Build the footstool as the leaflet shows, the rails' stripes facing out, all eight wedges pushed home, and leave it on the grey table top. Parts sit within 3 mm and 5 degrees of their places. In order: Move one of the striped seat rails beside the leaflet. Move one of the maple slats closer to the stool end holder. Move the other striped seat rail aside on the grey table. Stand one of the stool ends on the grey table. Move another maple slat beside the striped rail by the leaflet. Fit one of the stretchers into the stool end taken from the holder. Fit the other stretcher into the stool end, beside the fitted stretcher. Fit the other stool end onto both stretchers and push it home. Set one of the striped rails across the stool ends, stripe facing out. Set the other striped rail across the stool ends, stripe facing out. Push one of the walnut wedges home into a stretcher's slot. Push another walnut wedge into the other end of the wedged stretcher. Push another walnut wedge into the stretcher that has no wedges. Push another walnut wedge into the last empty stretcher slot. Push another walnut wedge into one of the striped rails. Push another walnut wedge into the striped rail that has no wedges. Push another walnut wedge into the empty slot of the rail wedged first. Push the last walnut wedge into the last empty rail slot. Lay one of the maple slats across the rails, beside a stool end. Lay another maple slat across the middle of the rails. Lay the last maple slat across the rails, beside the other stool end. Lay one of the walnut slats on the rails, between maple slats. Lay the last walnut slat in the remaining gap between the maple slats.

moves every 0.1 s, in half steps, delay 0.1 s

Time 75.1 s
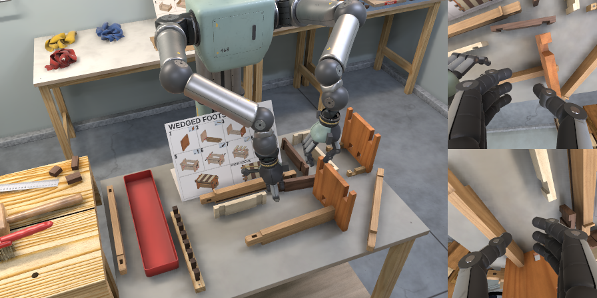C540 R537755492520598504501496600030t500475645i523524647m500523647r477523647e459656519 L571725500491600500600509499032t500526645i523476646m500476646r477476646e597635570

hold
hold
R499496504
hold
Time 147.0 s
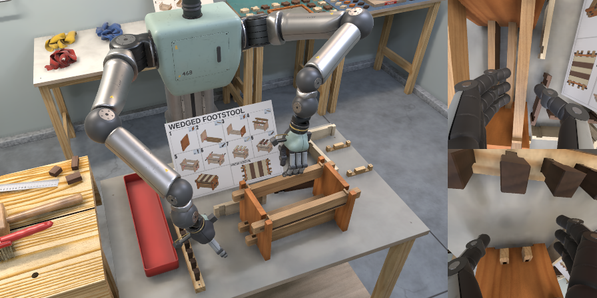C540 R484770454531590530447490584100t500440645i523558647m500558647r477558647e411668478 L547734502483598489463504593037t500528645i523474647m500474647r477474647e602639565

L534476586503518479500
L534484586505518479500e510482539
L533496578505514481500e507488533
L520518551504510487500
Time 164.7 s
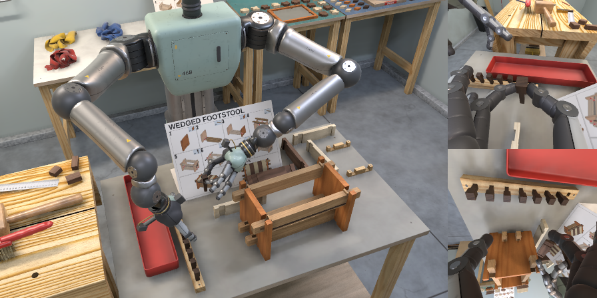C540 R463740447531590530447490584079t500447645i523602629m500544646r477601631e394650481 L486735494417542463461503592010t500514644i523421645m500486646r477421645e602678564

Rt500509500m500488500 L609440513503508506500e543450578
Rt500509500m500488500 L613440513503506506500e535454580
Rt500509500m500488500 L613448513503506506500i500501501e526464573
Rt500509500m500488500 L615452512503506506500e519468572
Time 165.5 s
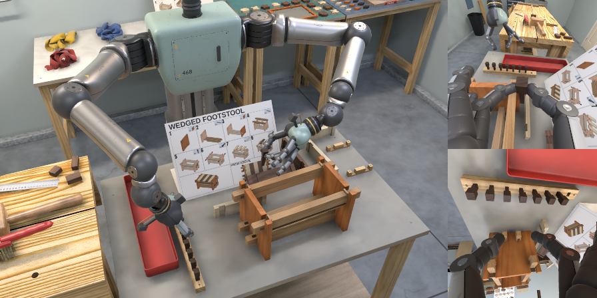C540 R463740447531590530447490584036t500466645i523602629m500521647r477601631e394650481 L535714498412536470466497594010t500514644i523422646m500486646r477422645e613663596

Rt500512500 L625480509503498504500
Rt500503499m500494498 L623486509502498502500
Rt500511496i500496503m500481492r500499500 L625494507502498502500
Rt500502500i500501500m500501500r500502498 L625502507502496502500e500486490
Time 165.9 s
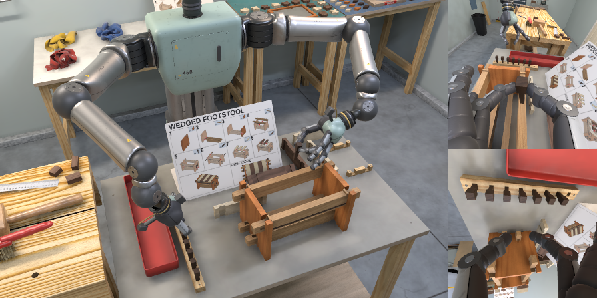C540 R463740447531590530447490584023t500475645i523602629m500516646r477601631e394650481 L559711499412535469465495593010t500514644i523422646m500486646r477421645e614661601

Rt500503501 L624516505502494502500
Rt500502500i500501500m500501501r500503497 L622528503502494500500
Rt500510497i500494505m500485494r500499500 L612544503502494498500
Rt500501500i500499500m500503501r500503497 L605558500500492498500
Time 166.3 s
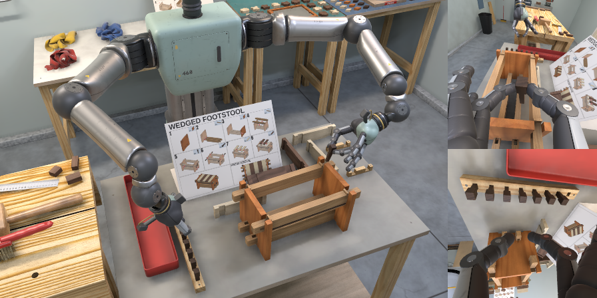C540 R463740447531590530447490584016t500480644i523603629m500514645r477599633e394650481 L586715500413535465461493592010t500514644i523422646m500486646r477421645e613659598

Rt500498501i500502498m500509503r500504496 L589578498500492498500
Rt500496502i500502498r500504496 L572594495500492498500
Ri500503498r500504497 L547608493501492496500
Ri500503498 L525620490501492496500
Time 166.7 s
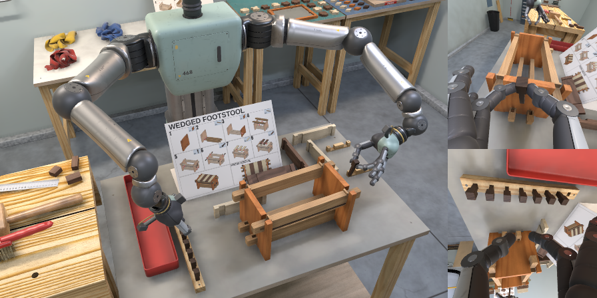C540 R463740447531590530447490584020t500480644i523597634m500518646r477597634e394650481 L605733499416536460455494589010t500514644i523422646m500486646r477421645e612665587

Ri500503498 L496610488500494498500
Ri500504496r500504496 L476596490500494498500
Ri500503497r500504497 L462568488
Ri500504496 L460538488
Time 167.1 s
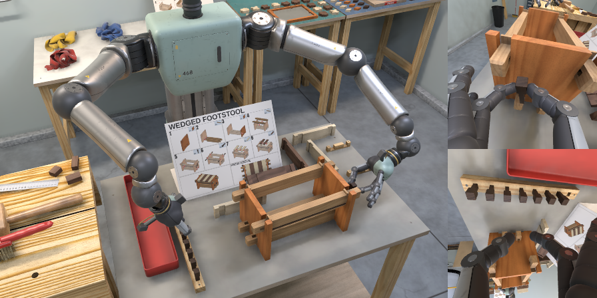C540 R463740447531590530447490584022t500479645i523599632m500519646r477600632e394650481 L603757496418537457452494587010t500514644i523422646m500486646r477421645e607682578

Ri500504496 L470516493
L488502498
hold
hold
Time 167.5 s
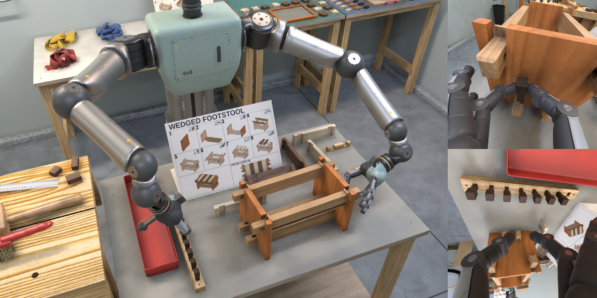C540 R463740447531590530447490584022t500479645i523599632m500519646r477603629e394650481 L599759494418537457451495587010t500514644i523422646m500486646r477421645e606683578

hold
hold
R496498503 L496498501
R494498501 L494498501
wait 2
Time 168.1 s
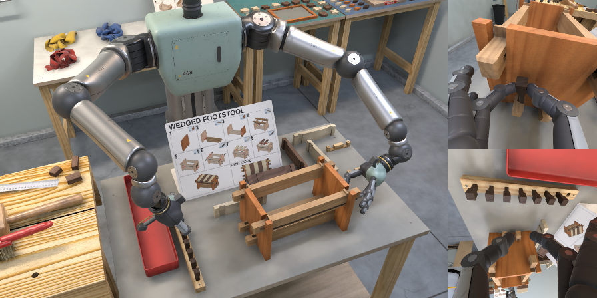C540 R463740447531590530447490584022t500479645i523599632m500519646r477603629e393650481 L599759494418537457451495587010t500514644i523422646m500486646r477422645e606683578

hold
L493498495496502503500
L490500489494504503500
R498500502 L491504491496502503500e492514485
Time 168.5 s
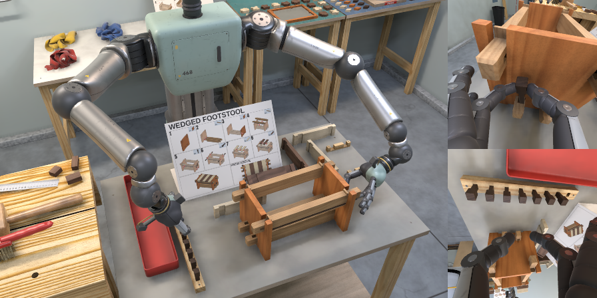C540 R463740447531590530447490584022t500479645i523599632m500519646r477603629e393650481 L598759493417536457452495588010t500514644i523422646m500486646r477422645e606684577

L493504497
L496502501
L498500498
L496500501497500496500
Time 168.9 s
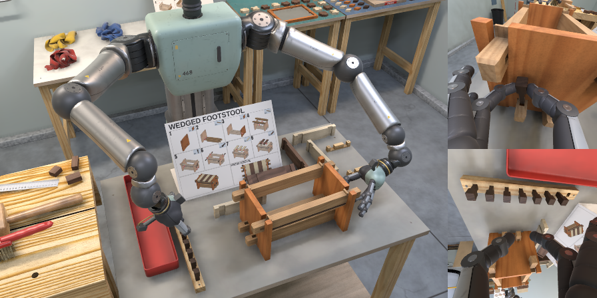C540 R463740447531590530447490584022t500479645i523599632m500519646r477603629e393650481 L598760492417535457453496588010t500514644i523422646m500486646r477421645e605685576

L494500503493500493500
L493504507488500490500
L491508509488498490500
L493506507491498493500
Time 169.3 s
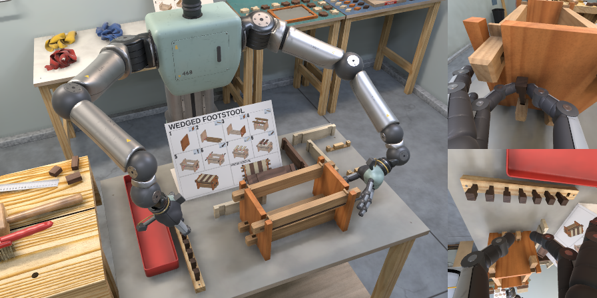C540 R463740447531590530447490584022t500479645i523599632m500519646r477603629e394650481 L597762493419537454453505588010t500514644i523422646m500486646r477421645e607685580

L494500503
hold
hold
L492506499503500493500
L488514500504500487500
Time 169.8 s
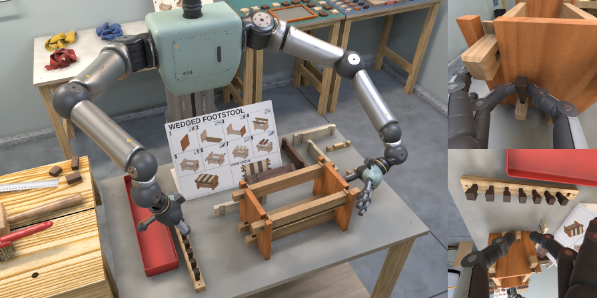C540 R463740447531590530447490584022t500479645i523599632m500519646r477603629e394650481 L597762493420537454452507588010t500514644i523422646m500486646r477421645e607684581

L490518500504500489500
L492520499503500493500
L492522499
L494522501500500502500
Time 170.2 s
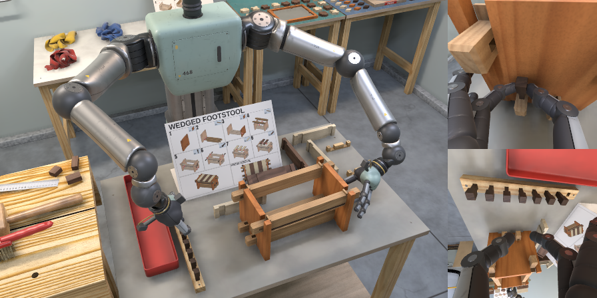C540 R463740447531590530447490584022t500479645i523599632m500519646r477603629e394650481 L596766493422543455453508588010t500513644i523422646m500486646r477421645e607684580

L494522499497500507500
L494520499495500509500
L492518501
L492518499t500472484m500544468
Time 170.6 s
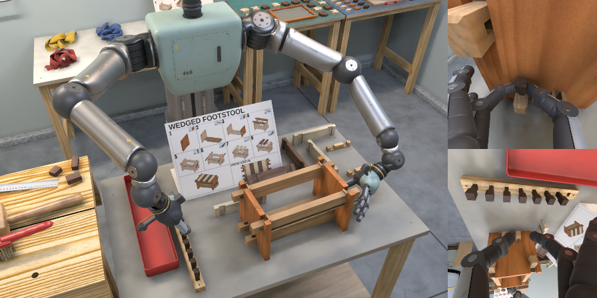C540 R463740447531590530447490584022t500479645i523599632m500519646r477603629e394650481 L596770493420539454453507588010t500513644i523422646m500486646r477421645e604689577

L492516499
Lt500472484m500544470
hold
hold
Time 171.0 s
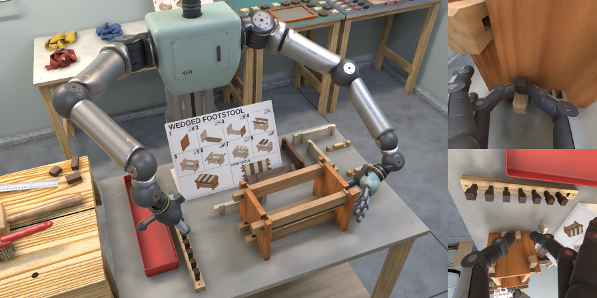C540 R463740448531590530447490584022t500479645i523599632m500519646r477603629e394650481 L596771493420538454453508588010t500513644i523422646m500485646r477422645e603691576

L496506501500500500500t500478488m500536479
L498500502t500492497m500514495
L498498502t500501500m500500501
L498498502m500499500
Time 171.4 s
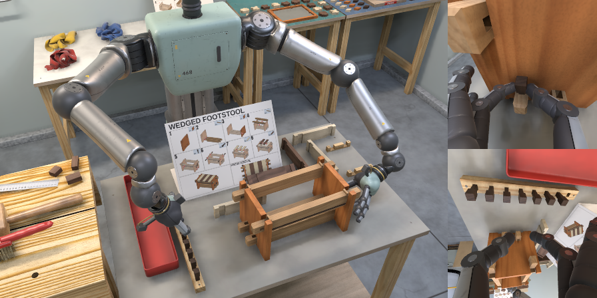C540 R463740447531590530447490584022t500479645i523599632m500519646r477603629e394650481 L597771493419537454454507588011t500514644i523422646m500485647r477421645e603691576

hold
L498498502t500500499m500500499
L503498506t500502499m500498499
L511498508t500503499m500497499
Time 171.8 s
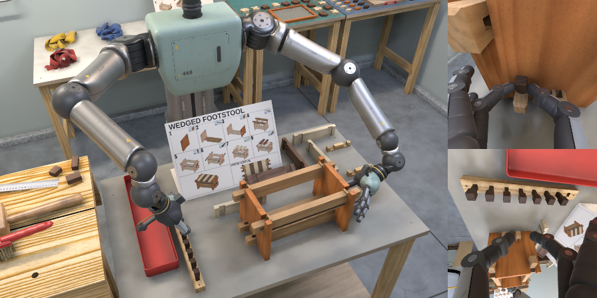C540 R463740447531590530447490584022t500479645i523599632m500519646r477603629e393650481 L597771494419538454453507588015t500515644i523422646m500483647r477421645e603690576

L522494513t500503500
L528488514t500503501i500492496m500499500r500492496
L520490511t500503501i500486492r500486492
Li500483489r500486492
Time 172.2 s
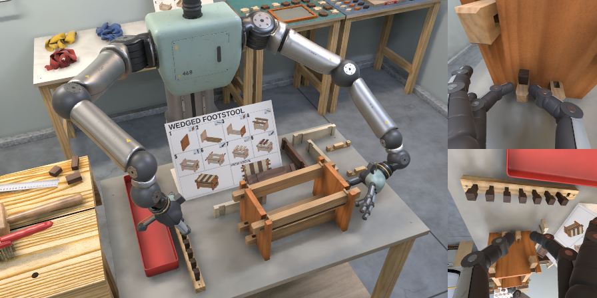C540 R463740447531590530447490584022t500479645i523599632m500519646r477603629e393650481 L602770496420538454453507588021t500518644i523418644m500480646r477418643e603691576

Lt500502501i500484489r500488492
Li500488491r500491493
R498500500502506502500 Lr500492493
R498508490509528505500 Li500497497r500493494
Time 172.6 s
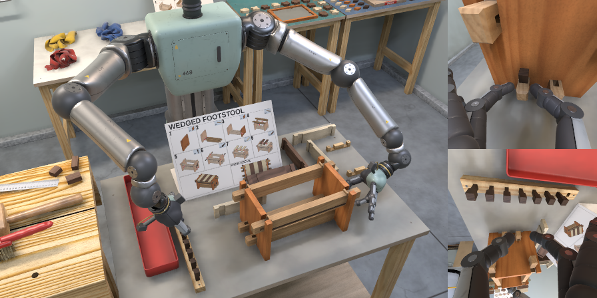C540 R463740447531590530447490584022t500479645i523599632m500519646r477603629e393650481 L603770496420538454453507588023t500520645i523400632m500480646r477404635e603691576

R499516480517552505500 Li500498498r500493494
R498518476521564507500 Lr500496496
R497516478523566506500
R497514482525564506500
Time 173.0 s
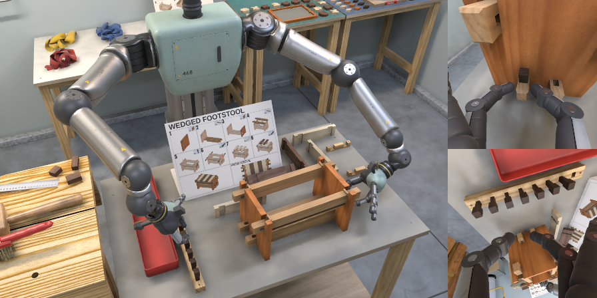C540 R463743443538588529483476596022t500479645i523599632m500519646r477603629e393655481 L603770496420538454453507588023t500521645i523398629m500480646r477398630e603691576

R499514482527564506500
R499514484529562506500
R499514484529562506500
R498514484531562505500
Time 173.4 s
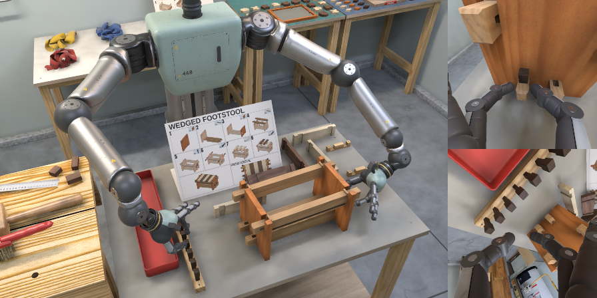C540 R464747438549583526534454582022t500479645i523599632m500519646r477603629e391665481 L603770496420538454453507588023t500521645i523398629m500480646r477398629e603691576

R498512484533560505500
R498512486535558505500
R500512488535558505500
R500514488537558504500
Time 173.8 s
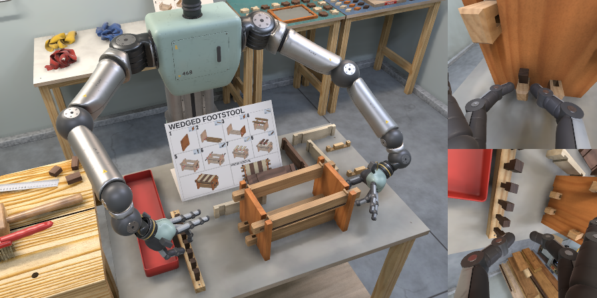C540 R464750434557578524565439545022t500479645i523599632m500519646r477603629e390672482 L603770496420538454453507588023t500521645i523398629m500480646r477398629e603691576

R498512486539558502500
R498512488541556502500
R498514488543554503500
R500514488545554503500
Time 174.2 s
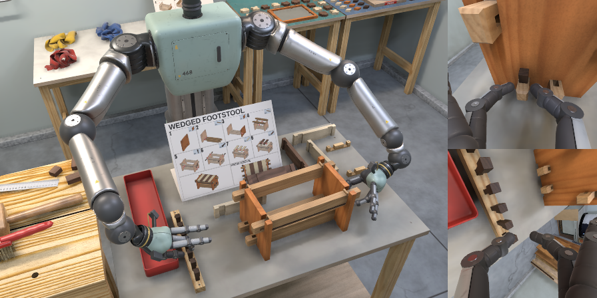C540 R464752431565573522575434500022t500479645i523599632m500519646r477603629e390677483 L603769496420538454453507588023t500521645i523398629m500480646r477398629e603691576

R500514488545552501500
R500514488545550501500
R500514488545550501500e526520498
R500516488549550500500e530514497
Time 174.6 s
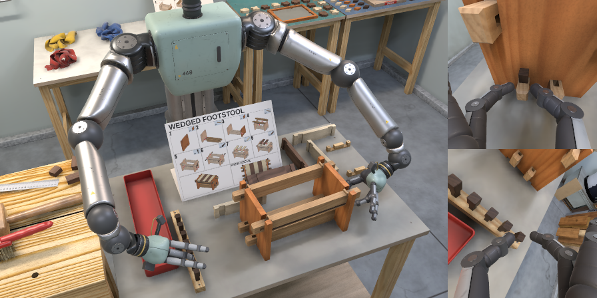C540 R464756427572566519565443450022t500479645i523599632m500519646r477603629e394682483 L603770496420538454453507588023t500521645i523398629m500480646r477398629e603691576

R498520490549548500500e540514494
R500520490548546498500e556516493
R501526492550544498500e566514496
R499532494548540498500e562518498
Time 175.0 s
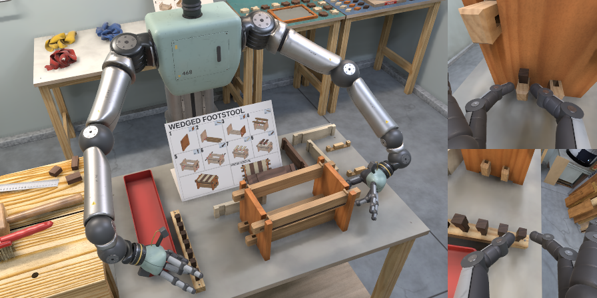C540 R464761424580559516540470413022t500479645i523599632m500519646r477603629e401686483 L603769496420538454453507588023t500521645i523398629m500480646r477398629e603691576

R499530496540532500500
R498520502524520500500
hold
hold
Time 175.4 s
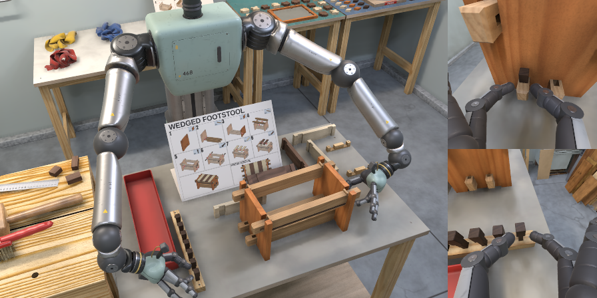C540 R465766423583554514521493403022t500479645i523599633m500519646r477603629e411690483 L603770496420538454453507588023t500521645i523398629m500480646r477398629e603691576

hold
hold
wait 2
R499496506
hold
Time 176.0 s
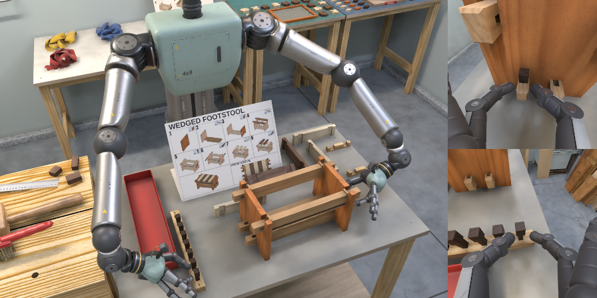C540 R464766423583554514521492403022t500479645i523599633m500519646r477603629e411690483 L603770496420538454453507588023t500521645i523398629m500480646r477398629e603691576

hold
R503502506502500498500
R509508507503500495500
R514512510
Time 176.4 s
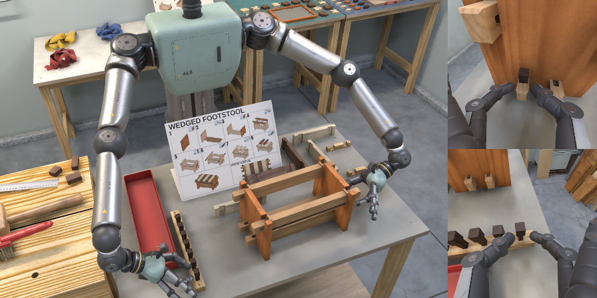C540 R465767423583553515521493403022t500479645i523599633m500519646r477603629e411691483 L603770496420538454453507588023t500521645i523398629m500480646r477398629e603691576

R514512510
R511508508
R506502509t500501500i500504497m500499500
R503500508t500504500m500495500
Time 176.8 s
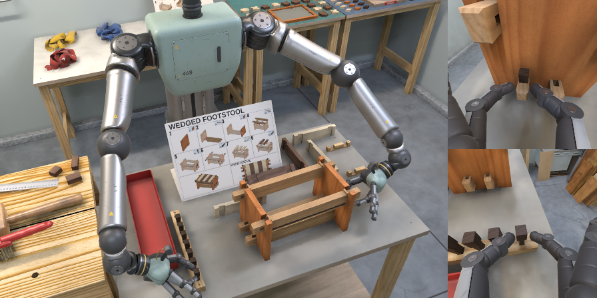C540 R468769424584553515521494403022t500479645i523599633m500519646r477603629e413692484 L603770496420538454453507588023t500521645i523398629m500480646r477398629e603691576

Rt500504500
R501498506t500504500m500495500
R499498506t500504500m500495500
Rt500510496i500498501m500483493r500497502
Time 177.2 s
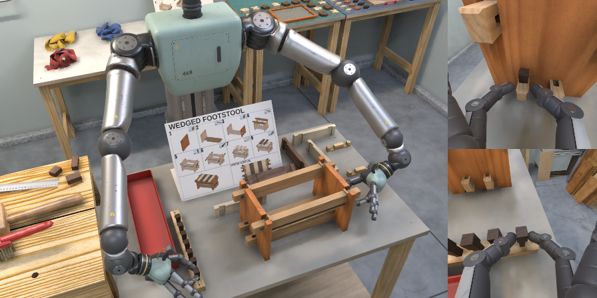C540 R469770424584553515521493403015t500483645i523602629m500515647r477603629e413692484 L603770496420538454453507588023t500521645i523398629m500480646r477398629e603691576

Rt500521490i500495504m500467481r500494505
Rt500529483i500494505m500457469r500494505
Ri500494505m500459470r500494505
Rt500529483i500494505m500458470r500494505
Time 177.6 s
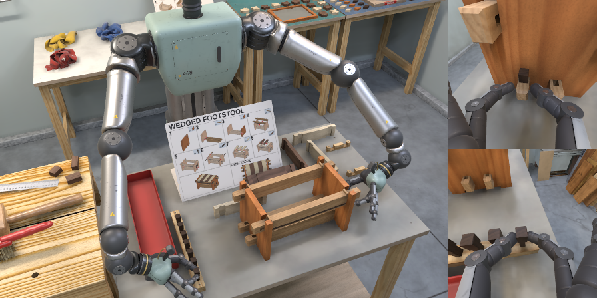C540 R469770424584553515521494403010t500485644i523598633m500513646r477598633e413692484 L603770496420538454453507588023t500521645i523398629m500480646r477398629e603691576

Ri500493505r500493505
Rt500528484i500493504r500493504
Ri500493504r500493504
Ri500493504r500493504
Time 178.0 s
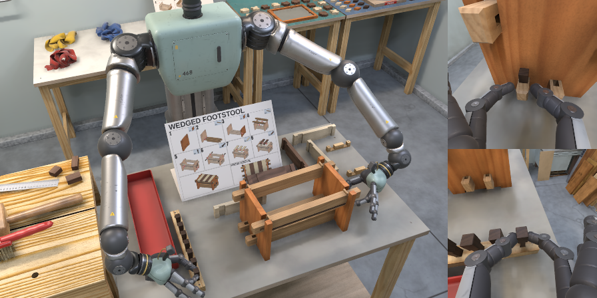C540 R469770424584553515521494403010t500485644i523590639m500513646r477590639e413692484 L603770496420538454453507588023t500521645i523398629m500480646r477398629e603691576

Ri500493504r500493504
Ri500493504r500493504
hold
R497496505i500496502r500496502
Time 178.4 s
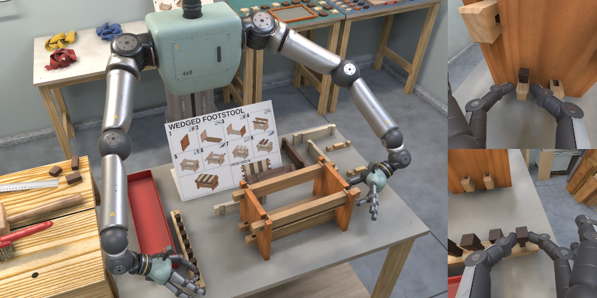C540 R469770424584553515521494403010t500485644i523582643m500513646r477582643e413692484 L603770496420538454453507588023t500521645i523398629m500480646r477398629e603691576

hold
hold
hold
R499466504
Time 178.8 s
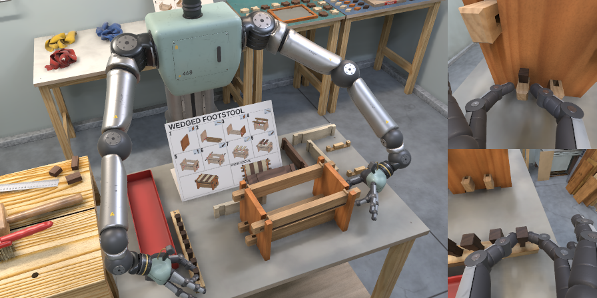C540 R469770424584552515521494403010t500485644i523579645m500513646r477578645e413692484 L603770496420538454453507588023t500521645i523398629m500480646r477398629e603691576

R504440512500496500500
R528442538499484504500
R557460568499472506500e485488496
R576472585499466506500e460500502
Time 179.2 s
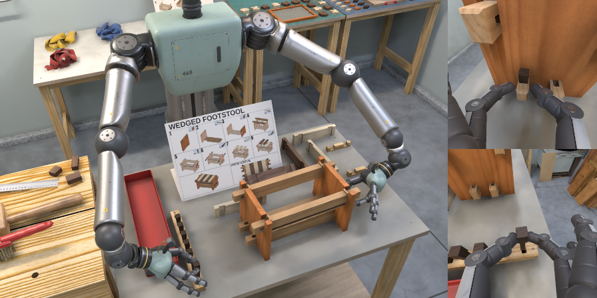C540 R471761427582554518526493404010t500485644i523578645m500513646r477578645e413688482 L602769496420538454453507588023t500521645i523398629m500480646r477398629e603691576

R579478593503470504500e459506507
R584484594510488498500e466530515
R585488588515506494500
R584490572517518489500
